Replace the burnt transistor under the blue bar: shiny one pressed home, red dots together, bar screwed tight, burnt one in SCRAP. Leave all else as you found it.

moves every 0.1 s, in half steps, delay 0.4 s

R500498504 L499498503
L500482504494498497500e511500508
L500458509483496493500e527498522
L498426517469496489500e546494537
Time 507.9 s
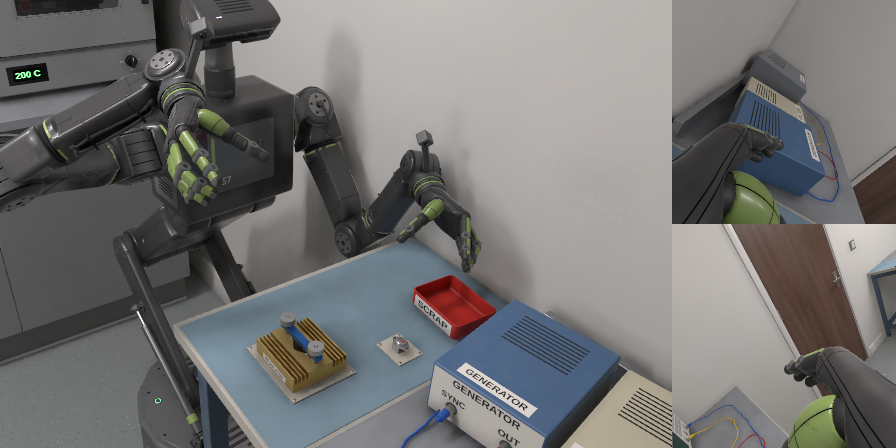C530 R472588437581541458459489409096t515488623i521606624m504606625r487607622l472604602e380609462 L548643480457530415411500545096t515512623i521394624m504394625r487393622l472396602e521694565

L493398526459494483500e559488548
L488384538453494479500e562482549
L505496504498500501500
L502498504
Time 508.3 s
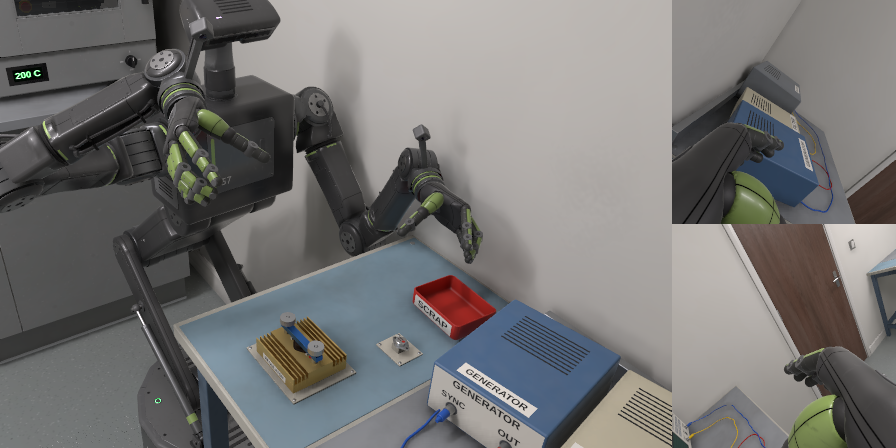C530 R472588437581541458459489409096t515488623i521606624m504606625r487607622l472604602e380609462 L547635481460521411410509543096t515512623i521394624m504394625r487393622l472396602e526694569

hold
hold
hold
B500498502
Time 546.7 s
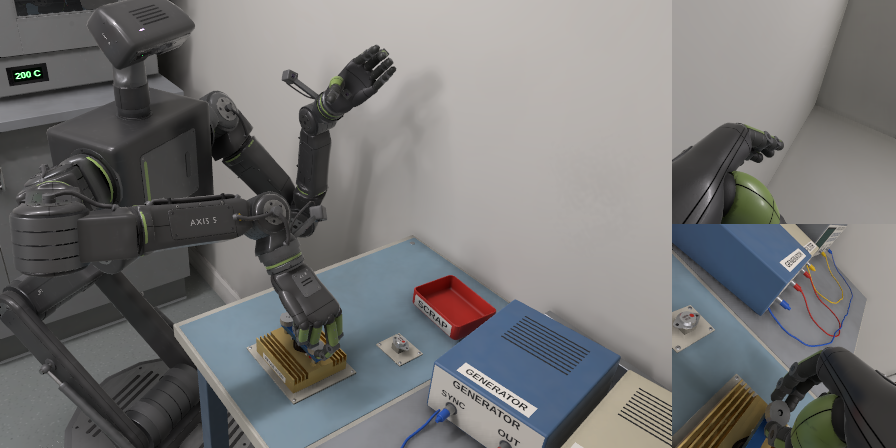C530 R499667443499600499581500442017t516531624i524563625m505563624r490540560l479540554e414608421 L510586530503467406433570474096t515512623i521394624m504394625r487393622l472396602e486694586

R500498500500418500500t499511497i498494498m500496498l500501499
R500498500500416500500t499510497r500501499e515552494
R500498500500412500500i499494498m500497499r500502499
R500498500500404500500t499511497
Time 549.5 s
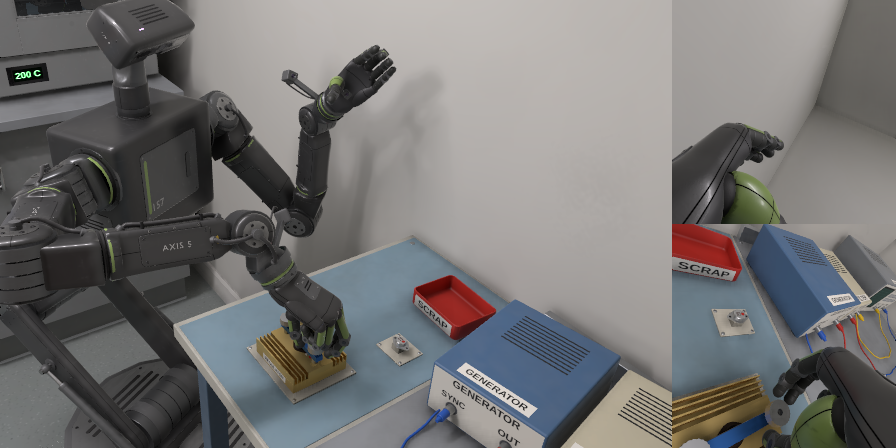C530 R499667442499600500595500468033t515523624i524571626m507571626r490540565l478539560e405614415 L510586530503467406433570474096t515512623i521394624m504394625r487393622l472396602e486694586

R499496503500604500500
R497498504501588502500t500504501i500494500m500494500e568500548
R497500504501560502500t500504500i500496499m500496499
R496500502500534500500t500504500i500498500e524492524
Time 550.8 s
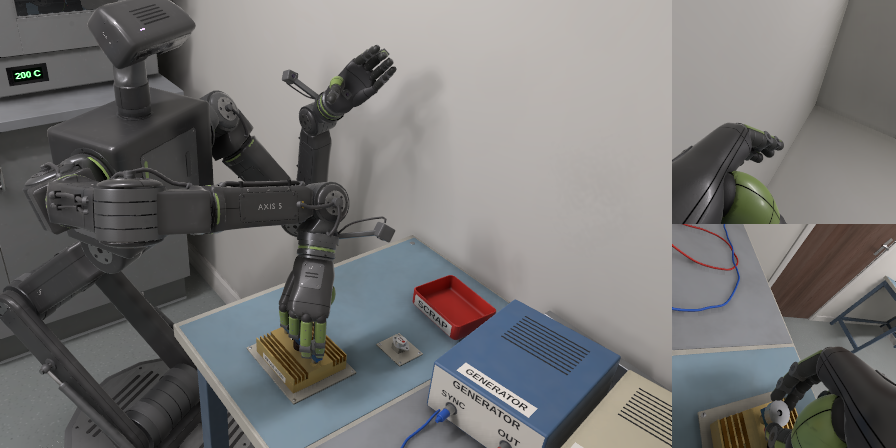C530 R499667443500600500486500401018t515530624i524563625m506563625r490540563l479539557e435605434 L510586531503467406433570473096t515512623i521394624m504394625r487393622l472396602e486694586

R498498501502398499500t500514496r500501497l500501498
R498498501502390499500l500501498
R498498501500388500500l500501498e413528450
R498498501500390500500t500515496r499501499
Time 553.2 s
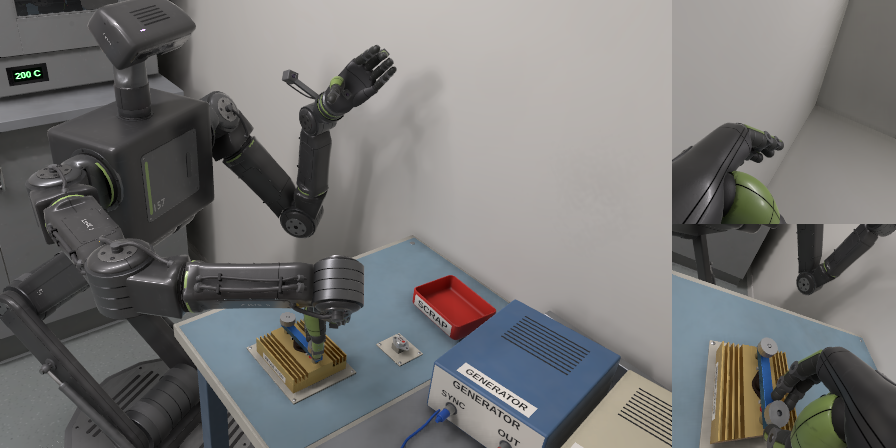C530 R500666442500600500492500600023t516527624i524566625m506565625r490543556l478542551e432627426 L510586531503467406433570473096t515512623i521394624m504394625r487393622l472396602e486694586

R497498504501598497500r500500504e431468480
R499496503501592497500l500500502
R500496504501588497500r500500502
R500498504502584499500l500500501e480468501
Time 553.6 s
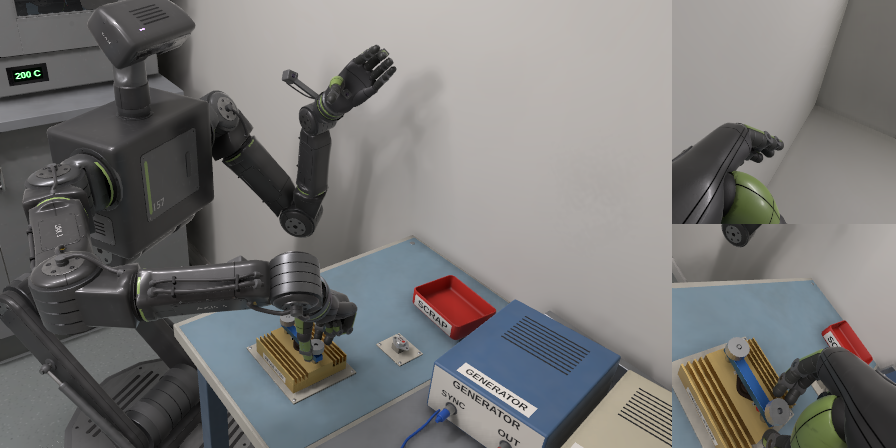C530 R500667442499600499560501580033t515523624i524571625m506571625r490540562l479540556e411625415 L510586530503467406433570474096t515512623i521394624m504394625r487393622l472396602e486694586

R499496503502582499500
R499496503500584500500
R499498503500586500500e532494510
R499498503500596500500
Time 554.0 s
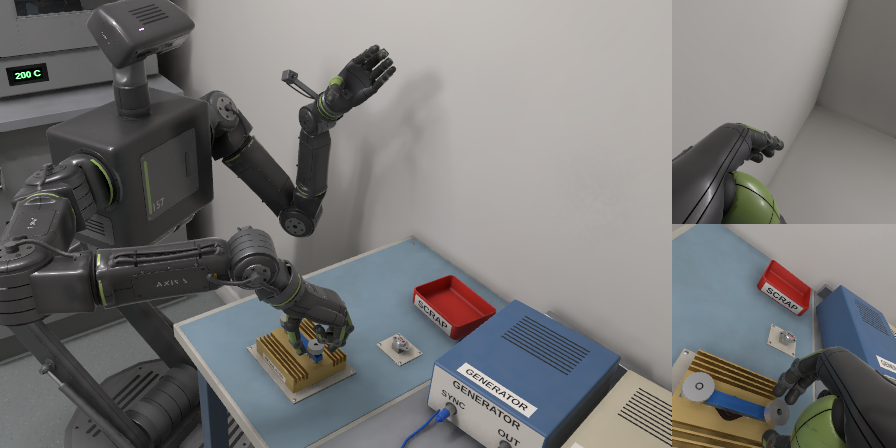C530 R499667442500600499595500532033t515523624i524571625m506571625r490540565l479539559e404620414 L510586530503467406433570474096t515512623i521394624m504394625r487393622l472396602e486694586

R499498503500606500500
R501496502500612500500
R501498502500614500500i500499500m501499500e590468552
R499498503500610500500t500504501i500495500m501495500
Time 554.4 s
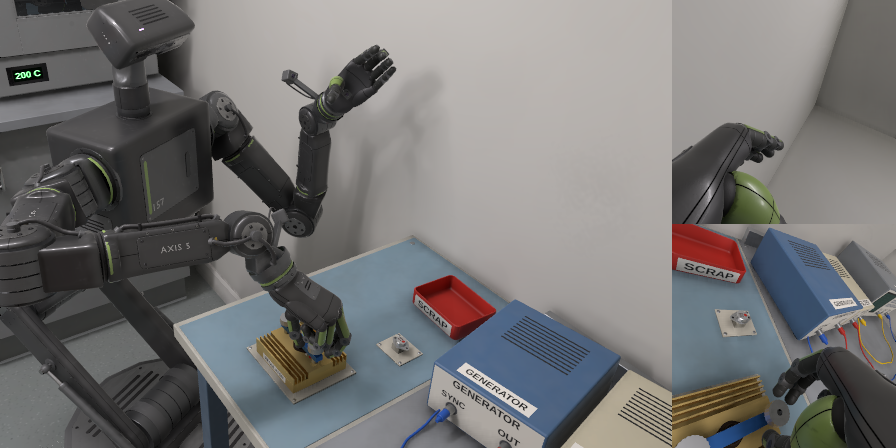C530 R499666442500600500596500472033t515523624i524571625m506571625r490540566l479539559e406615415 L510586530503467406433570474096t515512623i521394624m504394625r487393622l472396602e486694586

R497496504498602501500e577482557
R496500502499580503500i500495500m500495500e558482551
R498496501501552502500t500505500i500496500m500495500e536476540
R498496501500520500500t500505499i499498500m500498499e512474523
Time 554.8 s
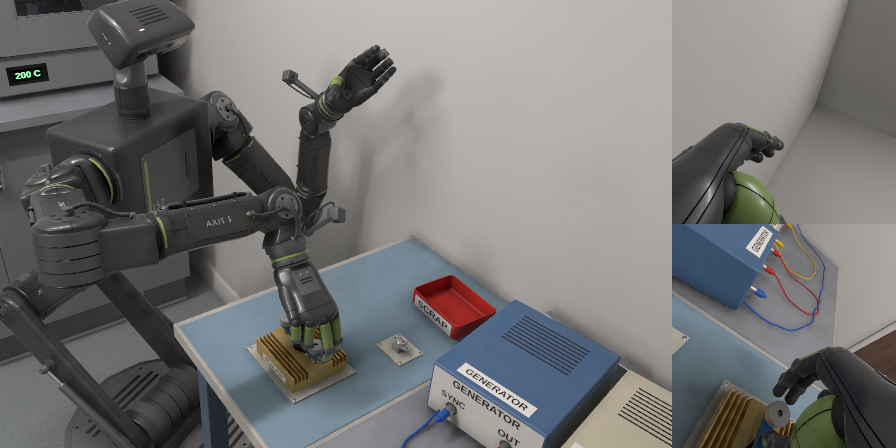C530 R500667442501600500538500407033t515523624i524570625m506571625r490540566l479539559e426610426 L510586530503467406433570473096t515512623i521394624m504394625r487393622l472396602e486694586

R498496501500490500500t501513496i499494498m499494497r500500498l500500498
R498498501500458500500t502522492i498489496m499490495r500500497l501500497e474488484
R497498499500428500500t502525491i498487496m499488495
R497496499500406500500t501521493i498488496m500489496r500500497l501501497
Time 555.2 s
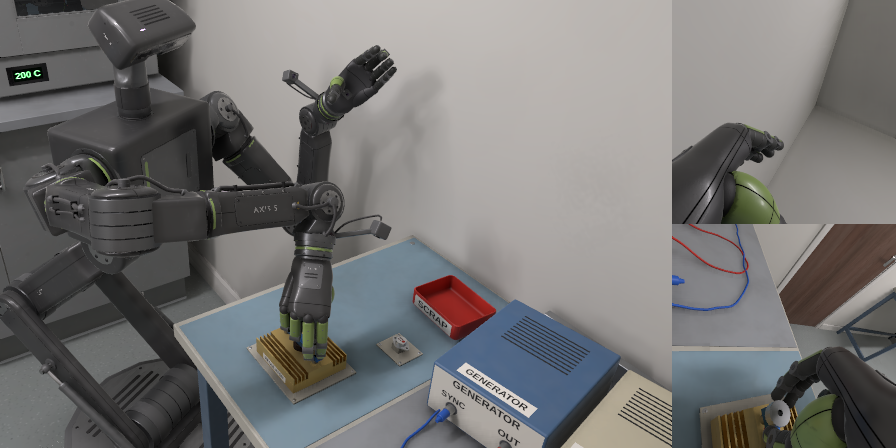C530 R500666443500600500488500401022t515528625i524565626m507565626r490540566l479539559e435605434 L510586531503467406433570473096t515512623i521394624m504394625r487393622l472396602e486694586

R497496499500394500500t500523491i498487496m500488495r500500497
R497496499502388499500t500525491l500500498
R497498499502386499500t500524491i499488496m500489496r500500497l500500498
R497496499499392498500t500522492i499489496l500500498e426534462
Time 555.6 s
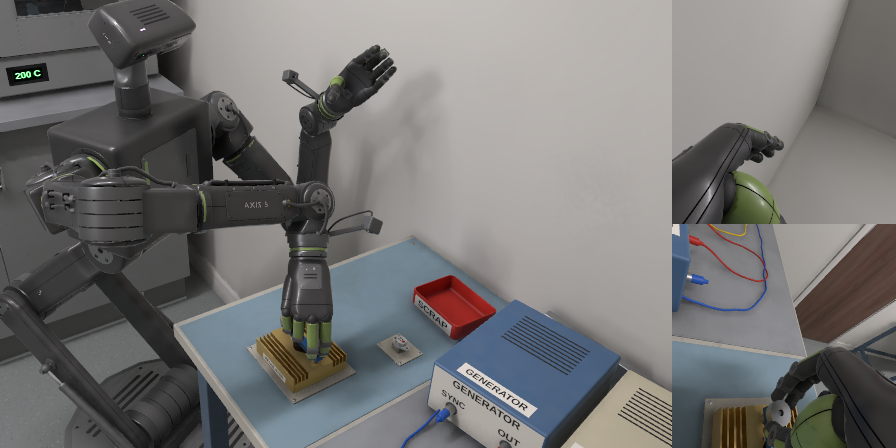C530 R500667443500600499517500401018t517531624i524563625m506564624r490540563l479539557e429604430 L510586531503467406433570473096t515512623i521394624m504394625r487393622l472396602e486694586

R497496499499404498500t499521493i498490497m499490497r500501497l500501498
R500498500500410500500t499517494i498492497m499491496l500501498
R500498500502414499500t498516495i498492498m499492497
R499498498502418499500t498515495i499493498r499501499l500501499
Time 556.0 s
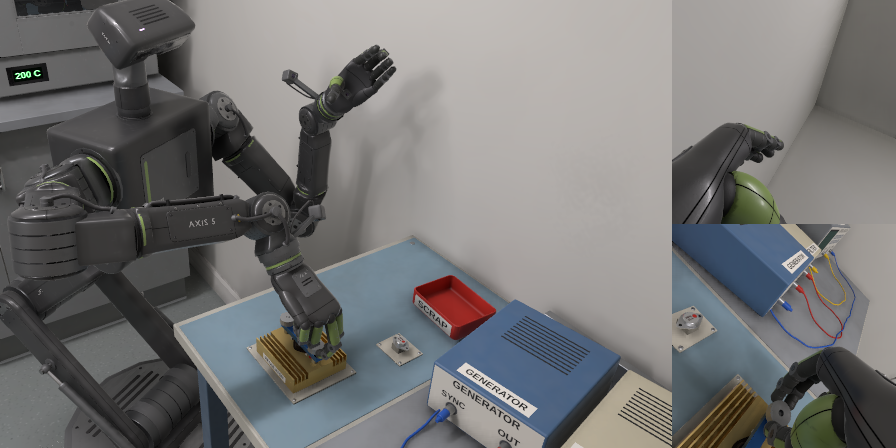C530 R499667443499600500588501452017t517531624i524563625m506564625r490540560l479540554e408611417 L510586530503467406433570474096t515512623i521394624m504394625r487393622l472396602e486694586

R499496498500418500500m500493497l500501499e512550494
R501498497500412500500t499515495r500501499
R499498498502406499500r500501499
R500498500502400499500t498516495i498491497
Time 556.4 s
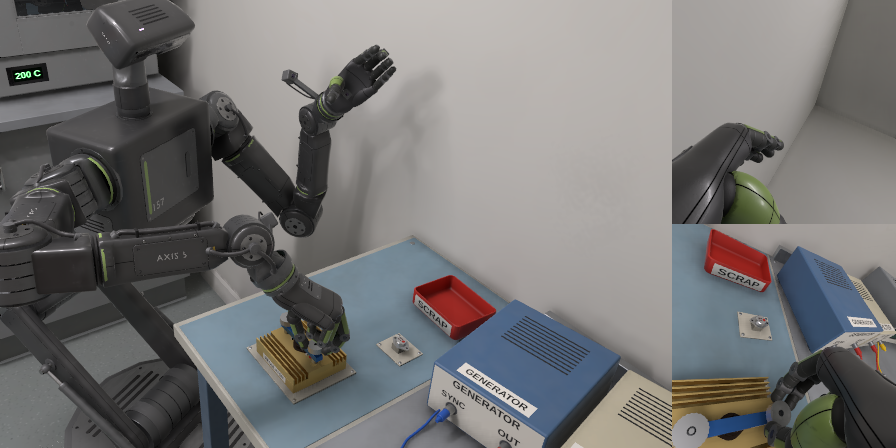C530 R499666443499600500599501515018t516530624i524563625m506564625r490541557l479541552e403618414 L510586530503467406433570474096t515512623i521394624m504394625r487393622l472396602e486694586

R500498500500392500500t498517494i498490497m500492497r500501499
R501498502500392500500t499518494
R501498502501400502500t499515495i499491497
R499496503501426502500t499506498i499496499m500497499
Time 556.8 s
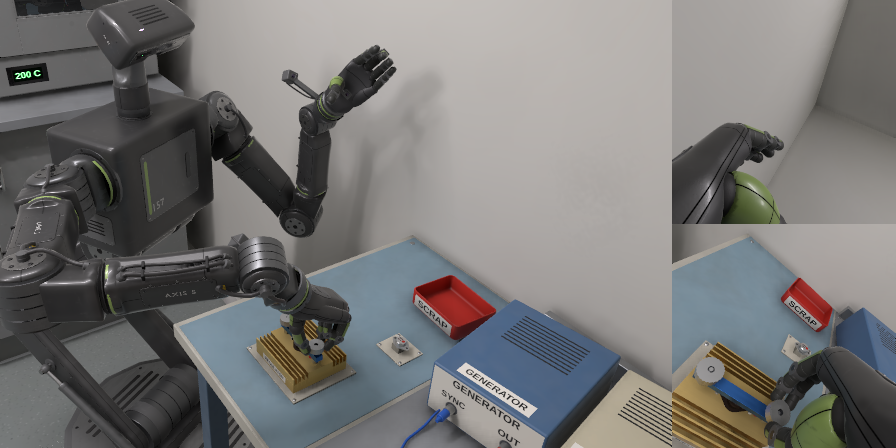C530 R499666442500600499575501566018t516530624i524564625m506564625r490542556l478542551e409625415 L510586530503467406433570474096t515512623i521394624m504394625r487393622l472396602e486694586

R499496503500454500500t500499500i500501500m500501500
R498498501498478501500t500497500i500503500m500503500
R496498502t500496500i500505500m500505500
Rt499494500i500506500m500507500r500499502l500499503
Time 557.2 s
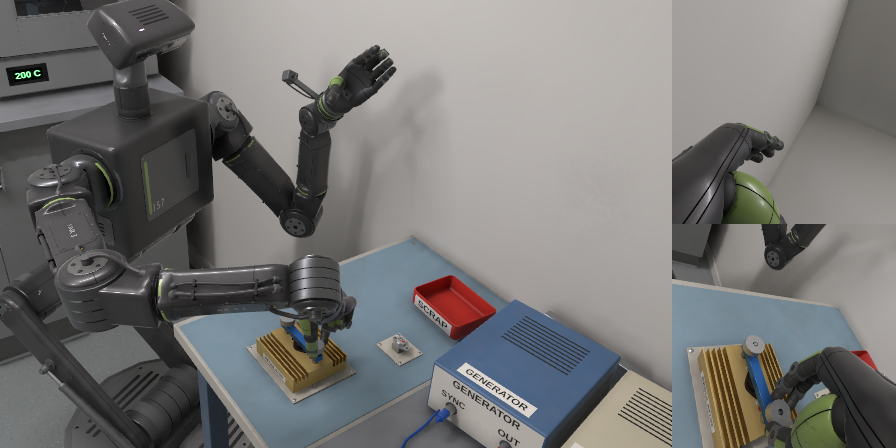C530 R500666442501600500509500600018t516531624i524564625m506564625r490543556l478542551e428628423 L510586530503467406433570474096t515512623i521394624m504394625r487393622l472396602e486694586

R498498501500500500500i500504500m500505500r500498506
Rr500499505l501498506
Rr500499503
R498498501500508500500r500500502l500500503
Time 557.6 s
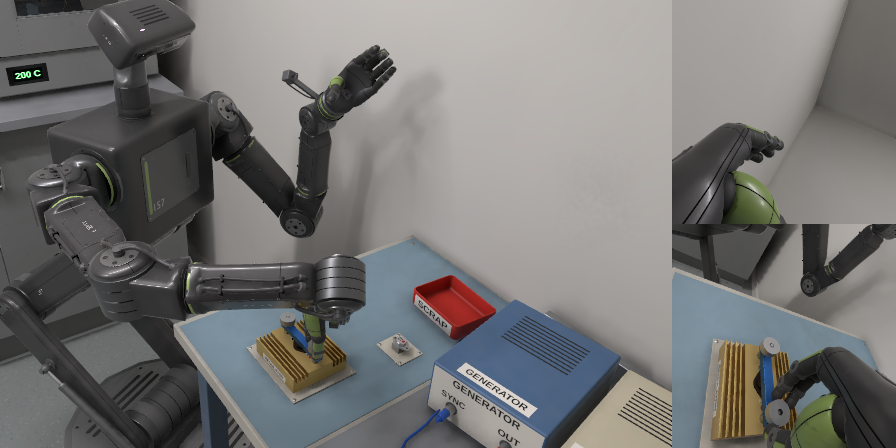C530 R500666442500600500487500599024t516528624i524567625m506566625r490543556l478542551e434628427 L510586530503467406433570474096t515512623i521394624m504394625r487393622l472396602e486694586

R498498501500522500500r500500502l500500502e484496486
R498498501500548500500r500500502l500500502
R498496501500576500500r500500502l501499502
R496498500500598500500r500500502l500500501e409500450
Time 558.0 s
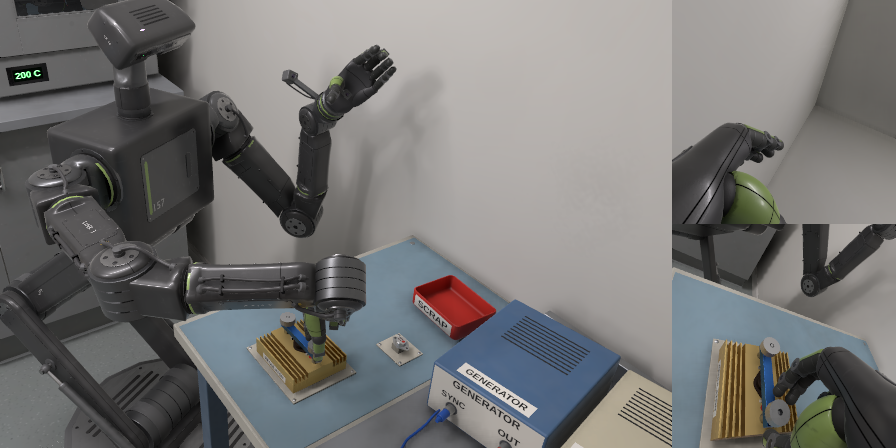C530 R500666442500600500488500599033t515523624i524571625m506571625r490541561l479539557e433628426 L510586530503467406433570474096t515512623i521394624m504394625r487393622l472396602e486694586

R496498500499608498500r500500502l500500501
R496496502501606497500e414478468
R499496503501598497500r500499501
R500496504501590497500e452464491
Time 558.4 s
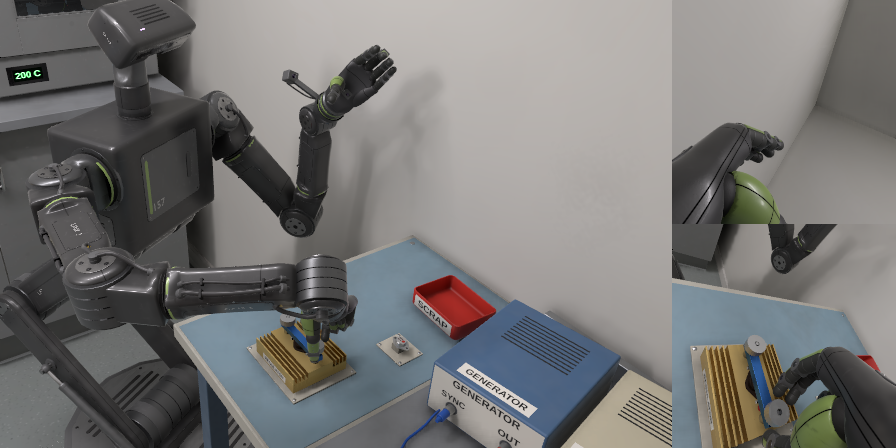C530 R500666442499600499529501596033t515523624i524571625m506571625r490541564l479539559e420628418 L510586530503467406433570474096t515512623i521394624m504394625r487393622l472396602e486694586

R500498504502586499500
R499496503502586499500
R497498504500586500500
R499498503500586500500e518462513
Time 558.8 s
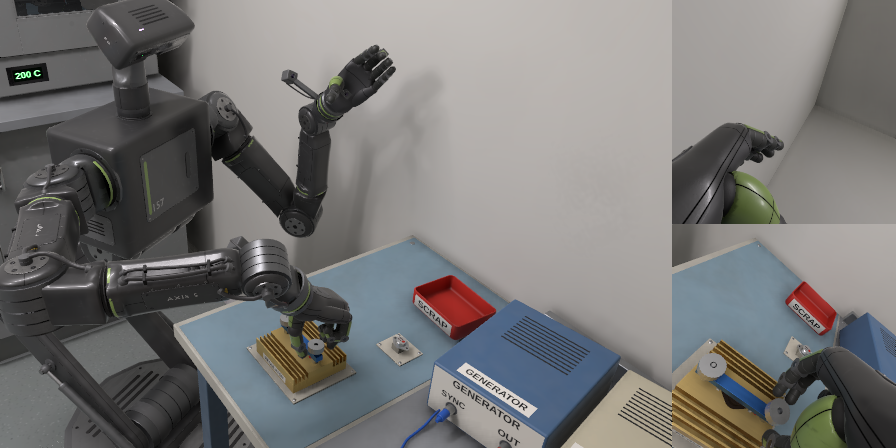C530 R499666442500600499583501556033t515523624i524571625m506571625r490541565l478539560e407624414 L510586530503467406433570474096t515512623i521394624m504394625r487393622l472396602e486694586

R499498503500590500500
R499496503500600500500e555462528
R501496502500608500500
R501498502500612500500e588470549
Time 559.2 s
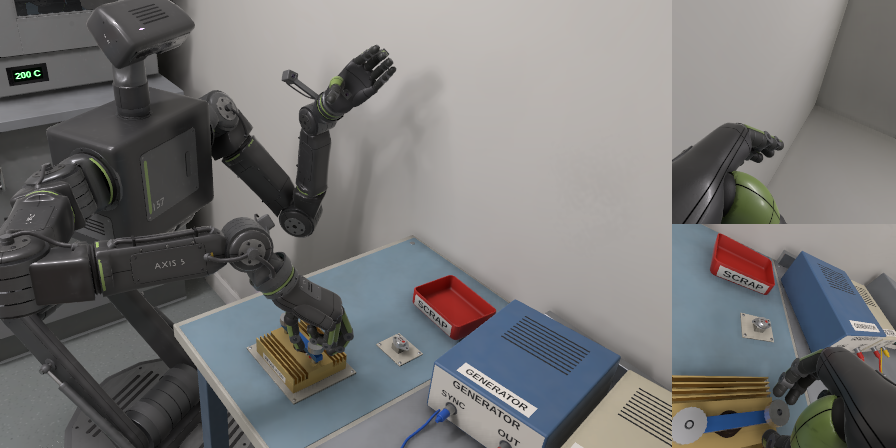C530 R499666442500600500600500497033t515523624i524571625m506571625r490540566l478539560e404618414 L510586530503467406433570474096t515512623i521394624m504394625r487393622l472396602e486694586

R499498503500614500500t500504500i500495500m501496500
R499496503498608501500
R497498504498596501500i500495500e572494553
R497500504501568502500t500503500i500495500m500496500e550488544
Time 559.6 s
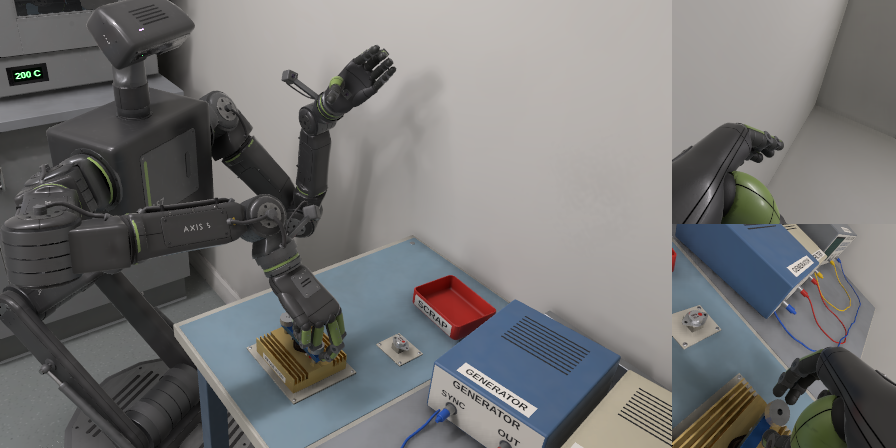C530 R499667442500600500573500432033t515523624i524571625m506571625r490540566l478539560e414610420 L510586530503467406433570474096t515512623i521394624m504394625r487393622l472396602e486694586

R496498502501540502500i500495500m500496500e526484529
R496498502500508500500t500503500
R498498501500478500500t500500501i499500500m500496501
R498498501500446500500t500508498i499494498m500497499l501500499e464494474
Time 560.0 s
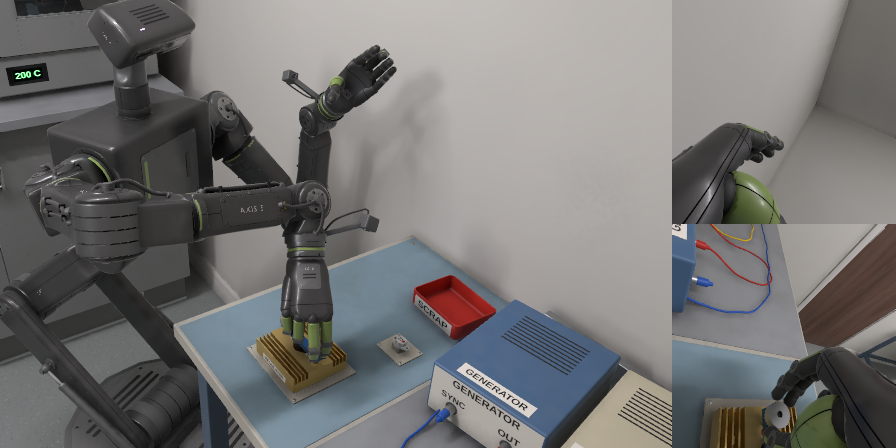C530 R500666442500600499505499400025t515526624i524566625m507568625r490540566l478539560e431607431 L510586531503467406433570473096t515512623i521394624m504394625r487393622l472396602e486694586

R498498501502418499500t501519494i498489496m499492496r500500497l501500497
R498498501500400500500t502527490i498485495m499489494
R498498501500392500500r500500497e416514447
R498496501500388500500t502525490i497485495m500489495r500500497l500500498
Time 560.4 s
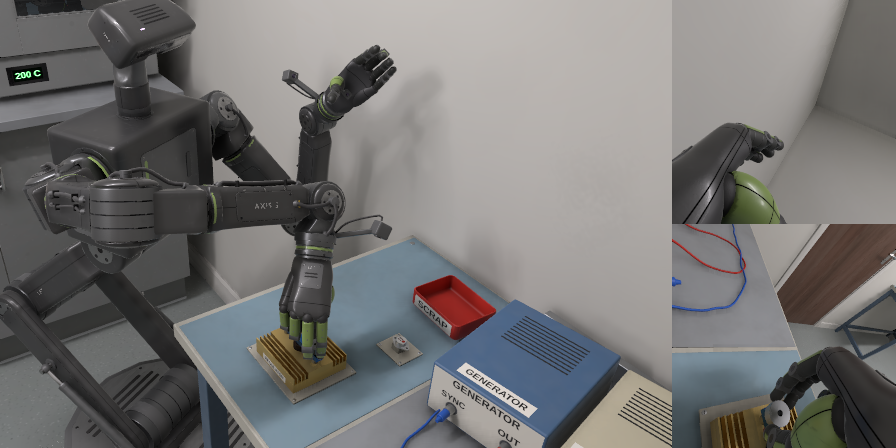C530 R499666442500600499495499400021t516527624i524564626m507564625r490540566l478539560e433605433 L510586531503467406433570473096t515512623i521394624m504394625r487393622l472396602e486694586

R498496501500388500500r500500497l500500498
R500498500500398500500t501525491l500500498e436532468
R500498500500410500500i498484495r500500497l500501498
R500496500500416500500
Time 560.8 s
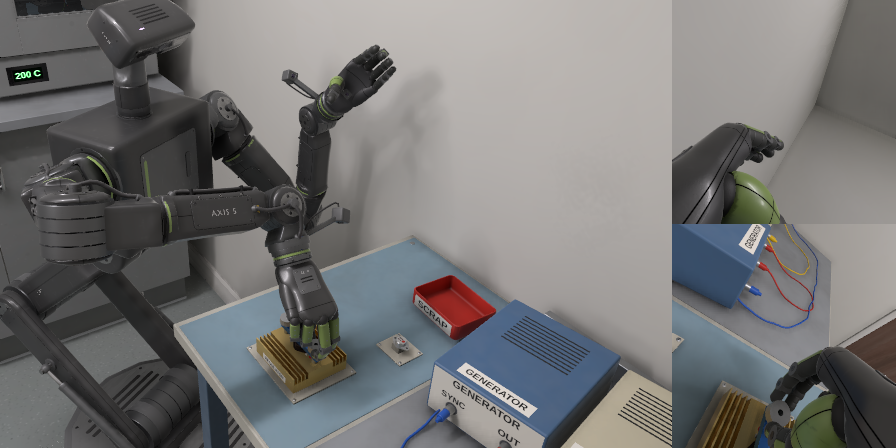C530 R499667443500600500567500426017t516531624i524563625m506563624r490540563l479539557e414607420 L510586530503467406433570474096t515512623i521394624m504394625r487393622l472396602e486694586

R500498500502418499500m500489496r500501498l500501498
R500498500502420499500
R498498501500418500500t501523491i497487495m499490496r499501498l500501498
R498498501497414499500t501522492m499491496r499501499
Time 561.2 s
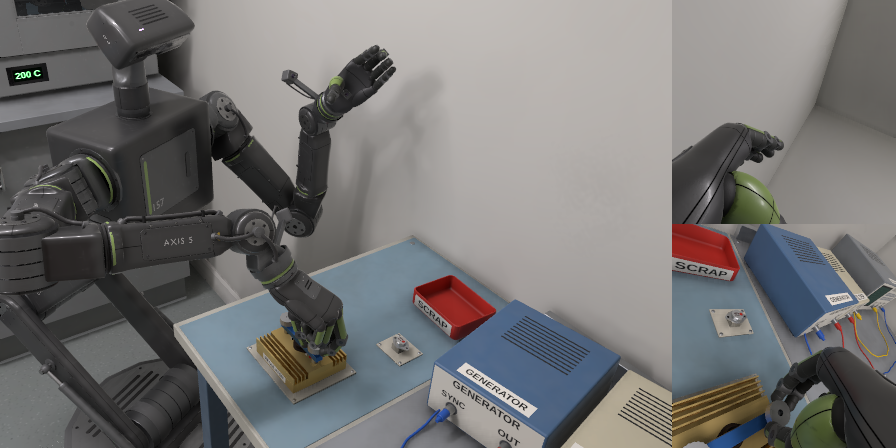C530 R499666442499600499599501490017t516530624i524562625m506562624r491540559l479540554e404614415 L510586530503467406433570474096t515512623i521394624m504394625r487393622l472396602e486694586

R498498501498410501500t501519493i498489496m499492496
R500498500498402501500i498488496r500502499
R500498500500394500500t501521493i498487496m500491496
R498498501500394500500t501523492i497486495m500490496e595508543
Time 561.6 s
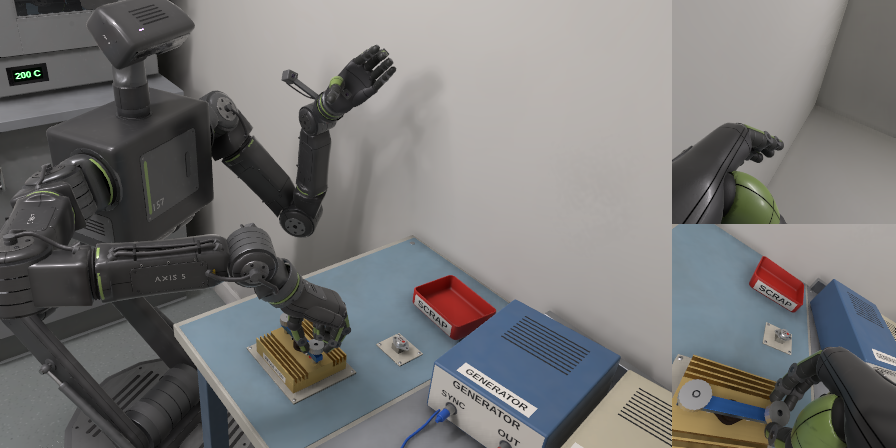C530 R499666442500600500588500548017t515530624i524562626m506562625r490541557l478541552e406621414 L510586530503467406433570474096t515512623i521394624m504394625r487393622l472396602e486694586

R499498503498402501500t501524491i497485495m500489495
R499498503498428501500
R498498501499456503500
R498496501498478501500
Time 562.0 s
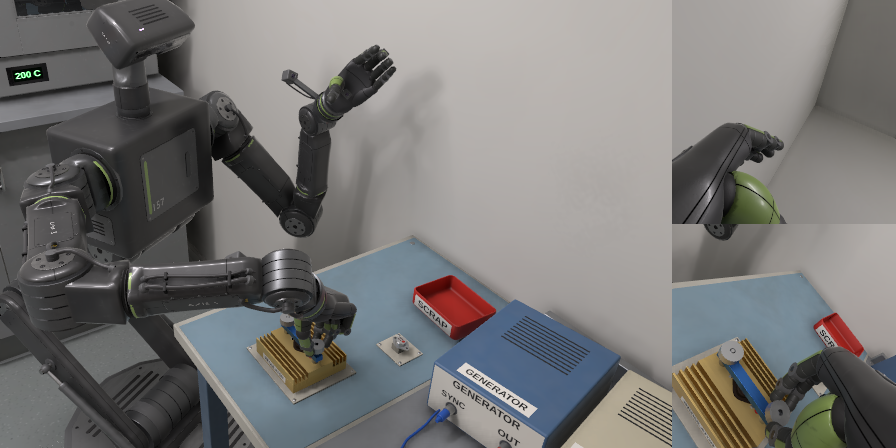C530 R500666442500600500543500590017t515531624i524563626m506563625r490542556l478542551e418626418 L510586530503467406433570474096t515512623i521394624m504394625r487393622l472396602e486694586

R498494501
R498492501
R498490501t501522492
hold
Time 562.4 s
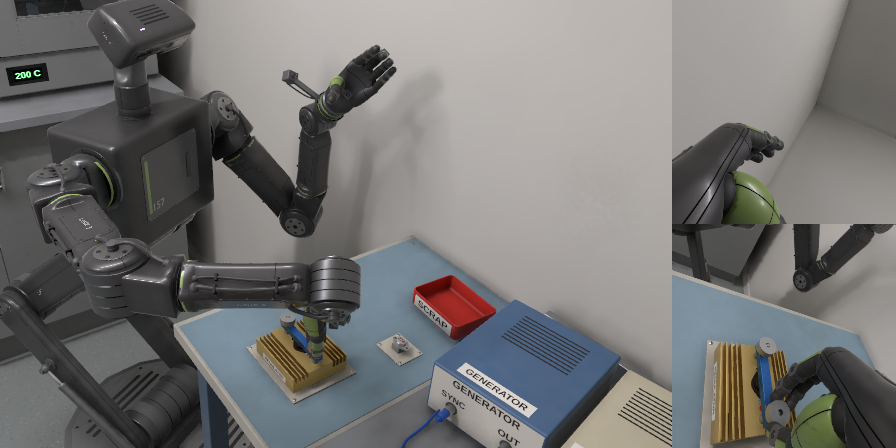C530 R500666442501600501490499600017t515531624i524563626m506563625r490542556l478542551e433626426 L510586530503467406433570474096t515512623i521394624m504394625r487393622l472396602e486694586

hold
hold
R499480503
R501464506500504500500t502521492i498486495m500490496
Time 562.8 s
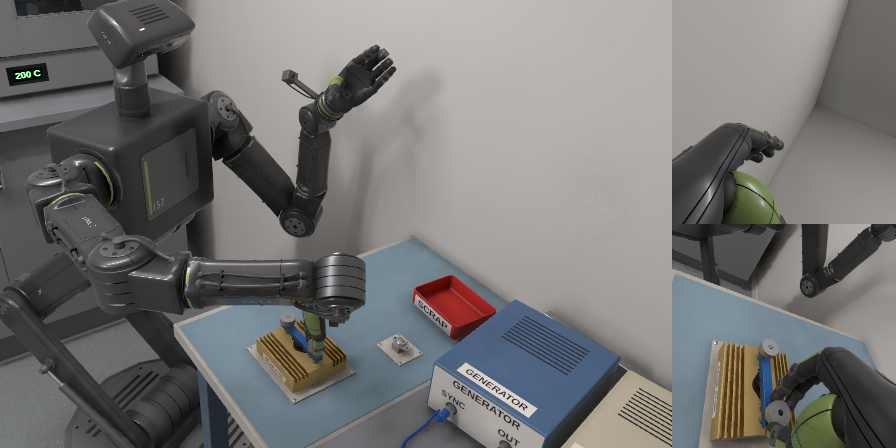C530 R500665442500600500487500599017t515531624i524562626m506563625r490542556l478542551e434625427 L510586530503467406433570474096t515512623i521394624m504394625r487393622l472396602e486694586

R507470514500526500500e487484493
R514490522498552501500e468490478
R519502528500572500500e452494469
R523508535502584499500t502523492
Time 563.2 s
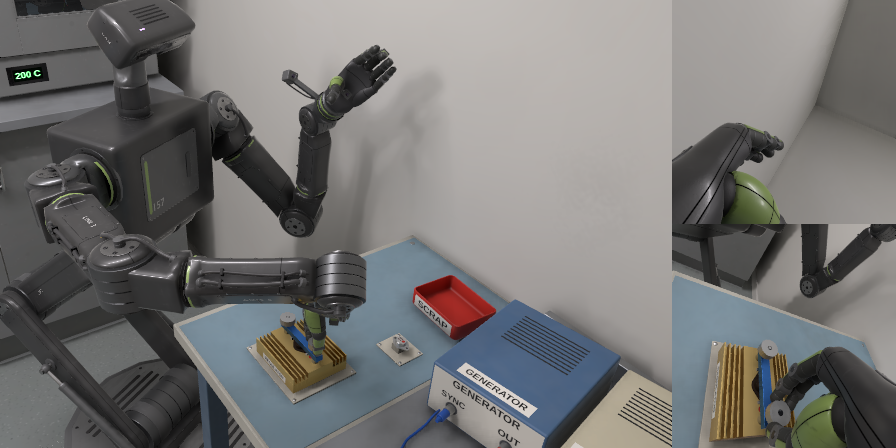C530 R500663442500600500487500599017t514531624i524562626m506563625r490542556l478542551e434624427 L510586530503467406433570474096t515512623i521394624m504394625r487393622l472396602e486694586

R525510539502590499500
R526508541499590498500
R526508541499588498500e469466492
R525508539501584497500e484448504
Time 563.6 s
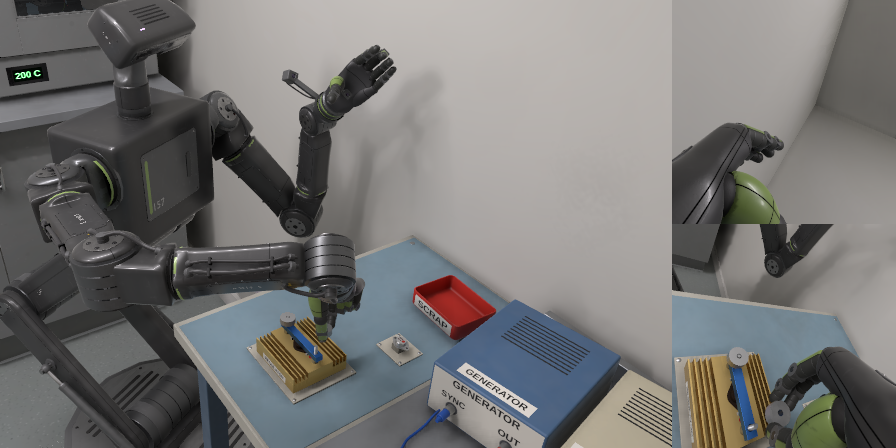C530 R504661447499600499528501596017t514530624i525562625m506563625r490542556l478542551e425622422 L510586530503467406433570474096t515512623i521394624m504394625r487393622l472396602e486694586

R523508535501580497500e497440515
R521508532501574497500e513442525
R520512530502572499500e526446534
R521520532502572499500
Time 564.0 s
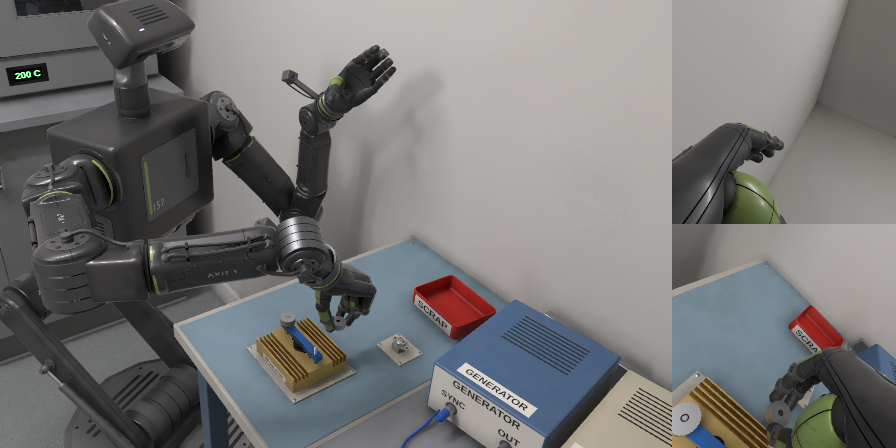C530 R509664455499600499581501559017t514530624i525562625m506563625r490542556l478542551e419615420 L510586530503467406433570474096t515512623i521394624m504394625r487393622l472396602e486694586

R517536527500562500500t503522492
R509554518499534498500
R504558507
R499546503
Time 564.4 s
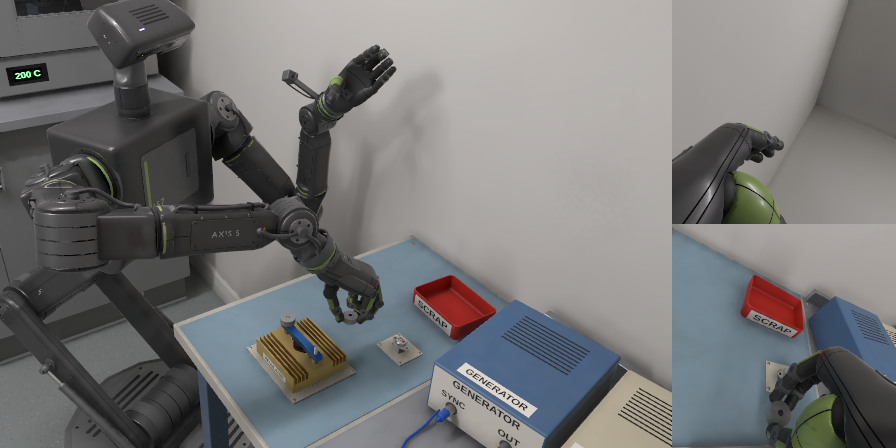C530 R514667462500600500600500508017t514530624i525562625m506563625r490543556l478542551e423604427 L510586530503467406433570473096t515512623i521394624m504394625r487393622l472396602e486694586

R498528501t502514496i498492497m500494497e511510503
Rt500502500i500499500m500499500
Rt500498500i500502500m500502500
Rt500497500i500504500m500504500
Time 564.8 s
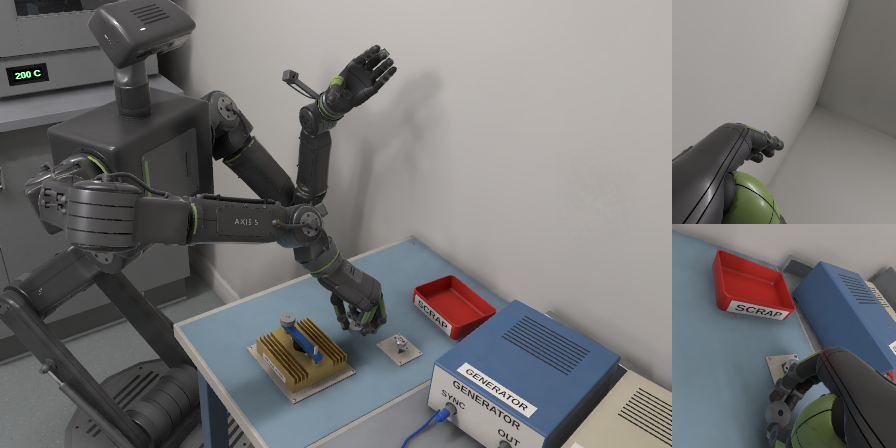C530 R516678465500600500599500487017t514530624i525562625m506563625r490543556l478542551e429606429 L510586531503467406433570473096t515512623i521394624m504394625r487393622l472396602e486694586

Rt500493500i500510500m500508500r500499501l500499501
Rt500493500i499509500m500508500r500497503l500499504
Rt501495500i499506500m500505500r500498506l500499503
Rl501498504
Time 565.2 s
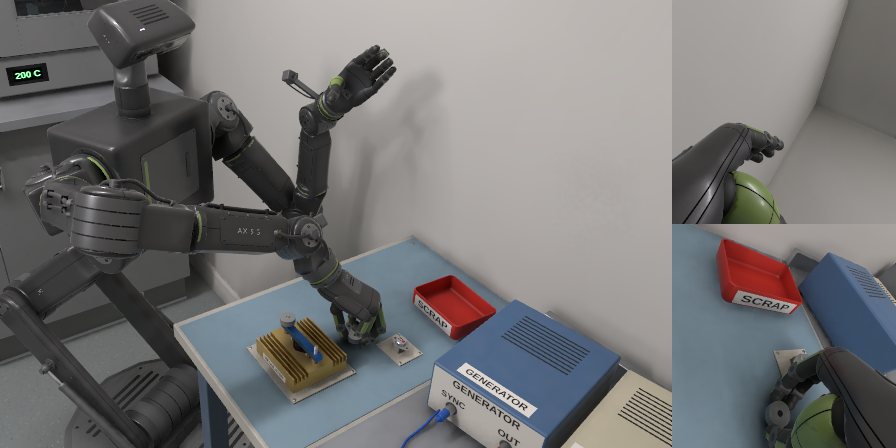C530 R516680465500600500599500487021t514528624i525563626m506564625r490543556l478542551e430606430 L510586531503467406433570473096t515512623i521394624m504394625r487393622l472396602e486694586

Rr500500503l501498503
Ri500499500r500500502l501499503
Rr500500502
Rr500500502l500500502
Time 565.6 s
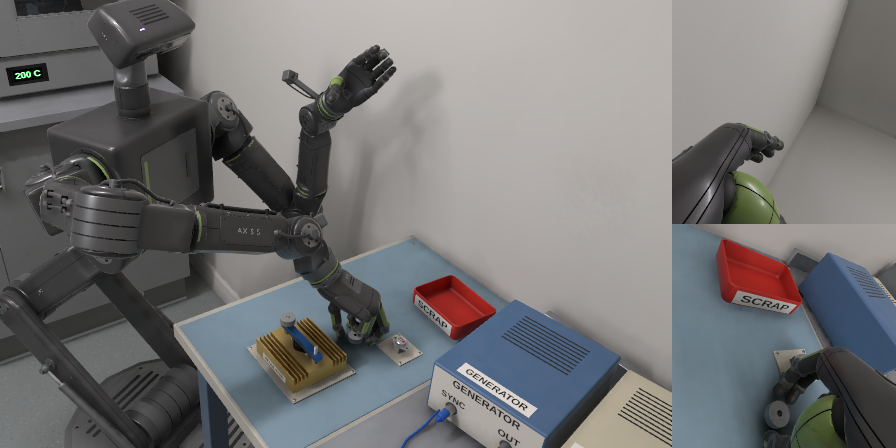C530 R516680465500600500599500487036t515522624i524572626m506572625r490540560l478540554e430606430 L510586531503467406433570474096t515512623i521394624m504394625r487393622l472396602e486694586

Rr500500502
Rr500500502l500500502
hold
R498492501
R498474501
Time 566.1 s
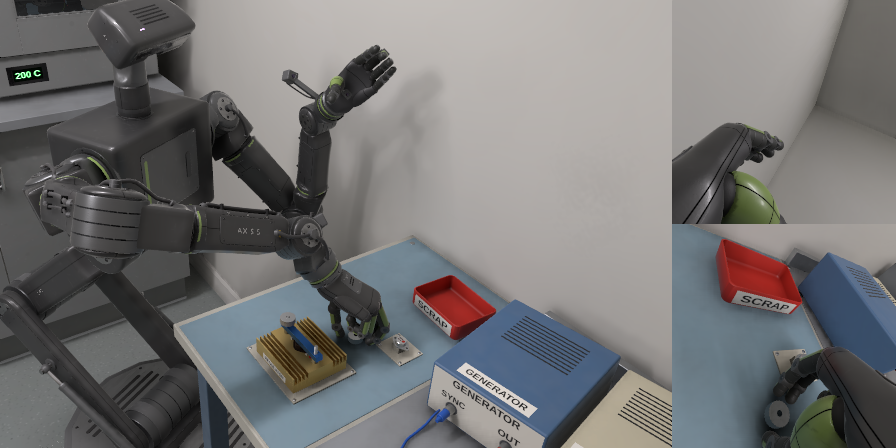C530 R516680465500600500599500487035t515521624i524571626m506572625r490540565l479539559e430606430 L510586531503467406433570474096t515512623i521394624m504394625r487393622l472396602e486694586

R493456499500508500500i500501500
R483442498501526497500
R471438497501546493500
R461442495502566490500e485450519
R454452494502578487500e494448528
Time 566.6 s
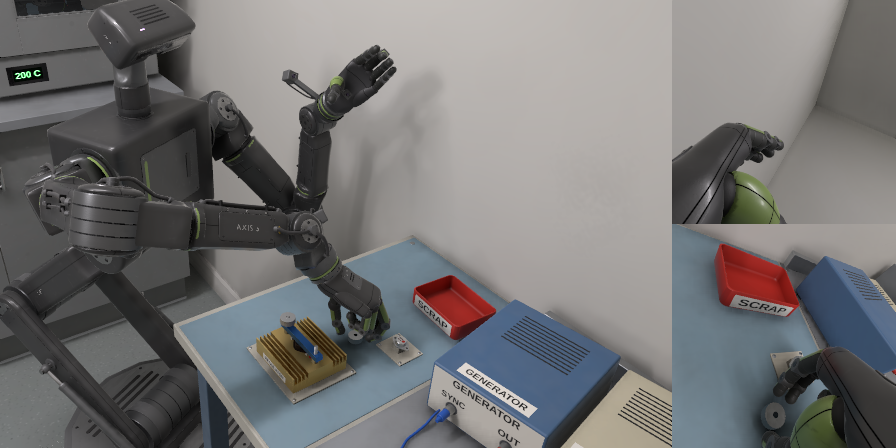C530 R516677465500600500599500486035t515521624i524571626m506572625r490540566l479539560e429606430 L510586530503467406433570474096t515512623i521394624m504394625r487393622l472396602e486694586

R452458494502584487500e502454535
R452466494502584490500e514462540
R453476493503584496500e521470541
R453484493505584502500e527478540
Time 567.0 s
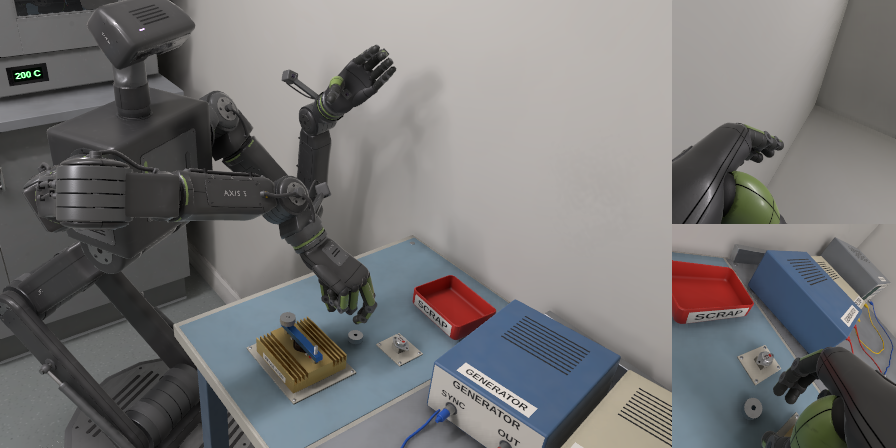C530 R510665464506600500586495450036t515521624i524572626m506572625r490540566l479539560e425597431 L510586530503467406433570474096t515512623i521394624m504394625r487393622l472396602e486694586

R452496491506584508500e530490536
R452504491507584510500e532500531
R455512492508582512500e530508523
R460514492508574512500e525512514
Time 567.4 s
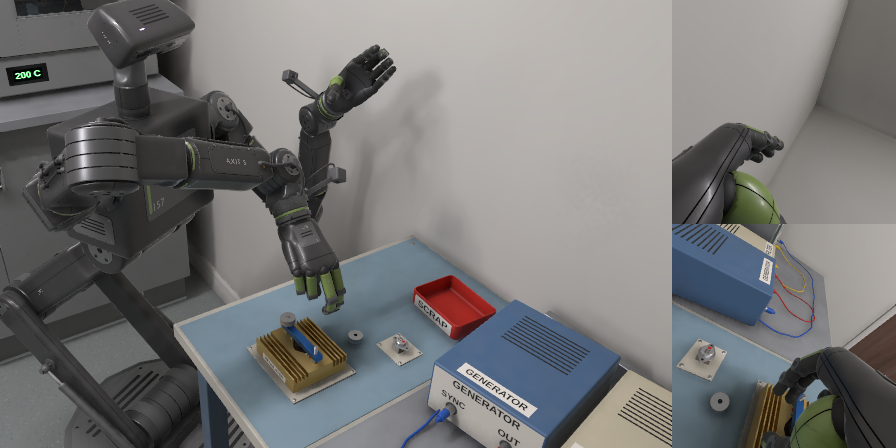C530 R499659462511599496534493406036t515521624i524572626m506572625r490540566l479539560e428588441 L510586531503467406433570473096t515512623i521394624m504394625r487393622l472396602e486694586

R469520493506556508500
R480526497505536504500
R488530499
R496528500501504502500
